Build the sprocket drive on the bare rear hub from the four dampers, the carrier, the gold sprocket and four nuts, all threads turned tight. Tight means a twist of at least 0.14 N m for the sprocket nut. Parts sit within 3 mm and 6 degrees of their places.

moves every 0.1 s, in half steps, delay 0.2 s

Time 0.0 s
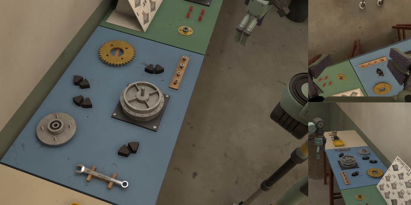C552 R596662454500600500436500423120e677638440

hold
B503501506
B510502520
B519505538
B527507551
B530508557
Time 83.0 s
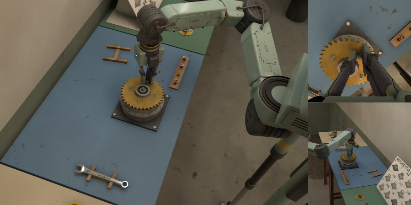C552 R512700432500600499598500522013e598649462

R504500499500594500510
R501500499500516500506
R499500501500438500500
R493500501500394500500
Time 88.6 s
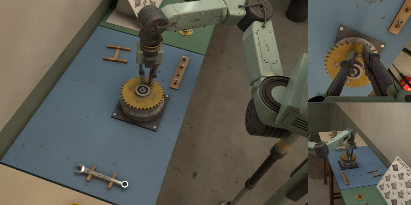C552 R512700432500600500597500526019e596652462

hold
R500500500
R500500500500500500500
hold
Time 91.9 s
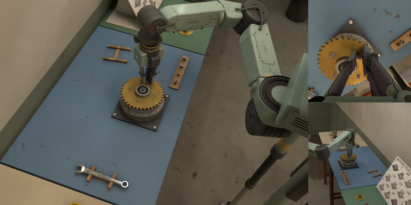C552 R512700432500600499594500534013e596652463

R506500500501614499500
R504500499500596500510
R500500500500520500506
R497500500500438500500
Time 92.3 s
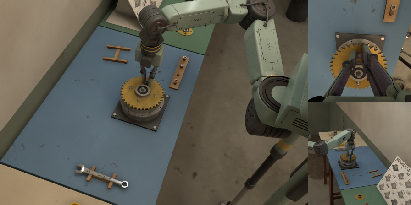C552 R513700432500600500591500459012e599645461

R496500501500392500500
R494500500500384500500e486542511
R494500500500386500500
R496500499500406500490
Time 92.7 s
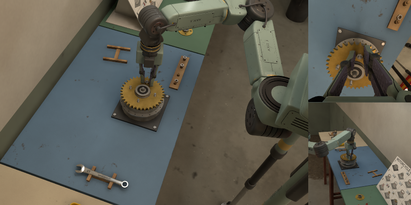C552 R513700432500600500598500518019e597651462

R500500500501484499500
R503500500500564500500
R504500501500608500500e513470493
R506500500500616500500
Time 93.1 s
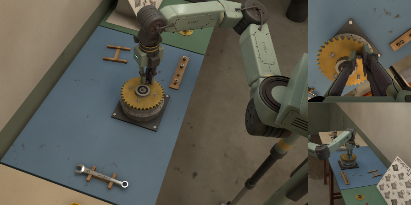C552 R512700432500600500594500534013e596652462

R504500499500612500500
R504500499500596500510
R501500499500524500506e499496499
R497500500501442499500
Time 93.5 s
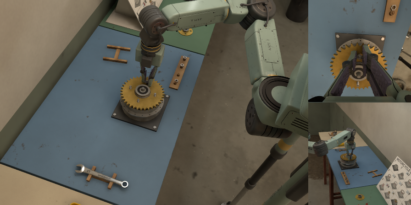C552 R513700432499600500591500458013e599645460

R496500501500396500500
R496500501500386500500
R494500500500394500500
R496500499500408500500
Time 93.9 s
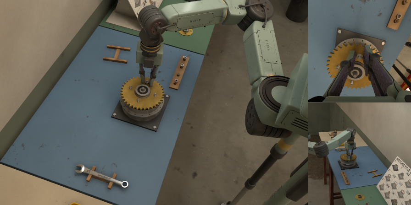C552 R513700432500600500599500514019e597651462

R497502500500444500500e490522504
R500500500500480500500
hold
hold
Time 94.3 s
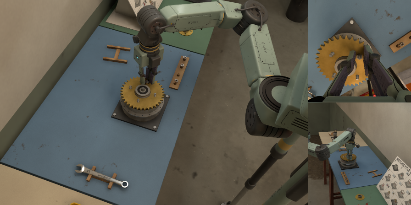C552 R512700432500600499584500554019e595655463

R500500500500508500488
R500500500500516500500
R500500500500524500500
R501500501500528500500
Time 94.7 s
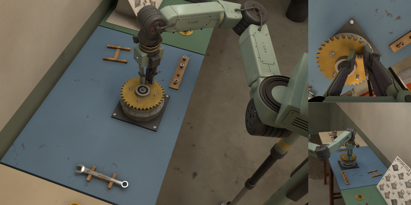C552 R512700432500600500587500550014e596654463

R501500501500532500500
R501500501500534500500
R503500500500536500500
R501500499501536499500
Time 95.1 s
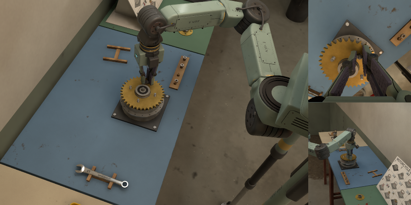C552 R512700432500600499595500530013e597652463

R500500500500498500500
hold
hold
hold
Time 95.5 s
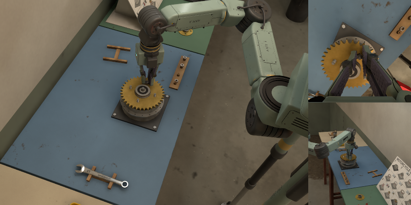C552 R513700432500600499597500524012e597652462

hold
R500500500500498500510
R500500500500498500506
hold
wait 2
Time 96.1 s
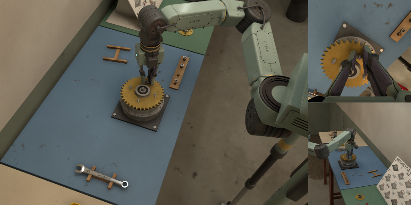C552 R513700432500600499597500525018e597652462

hold
R501472501
R506448508
R527456535500504500500
R547484563500508500500
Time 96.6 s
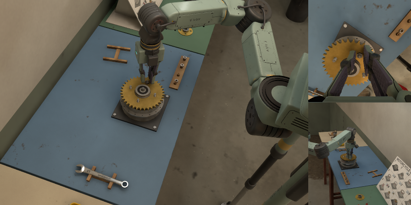C552 R513695432500600499597500525018e597649462

R560508579500512500500
R562522580500512500503e581498489
R560532579501512499500e578496486
R560532579501512499500e568510488
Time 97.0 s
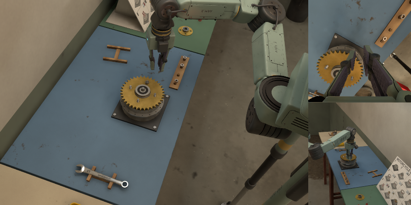C552 R524695447499600499598501518018e612650461

R562532580500510500500e565520488
R560530579500510500500e559524488
R562530580501512499500
R560532579501512499500
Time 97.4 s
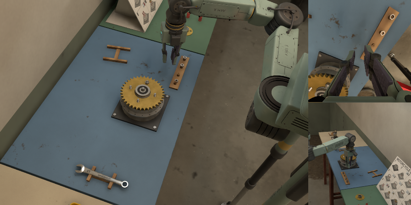C552 R536702463499600499599501511021e626653458

R559532577500510500500
R554528570500510500500
R543522553503508500500
R530516541503506500500
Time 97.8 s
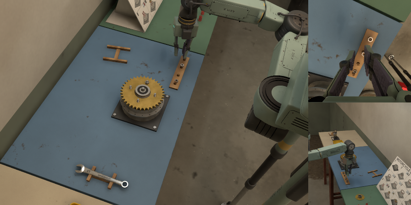C552 R548708479500600499600500503021e635658456

R514508520
R506502508
hold
hold
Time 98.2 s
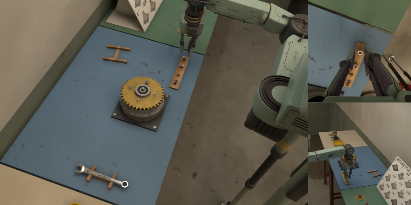C552 R553710485499600500600501500021e638659455

R499516496500496500496
R500530494500494500500
R500536494
R500528497501498499500
R500518500
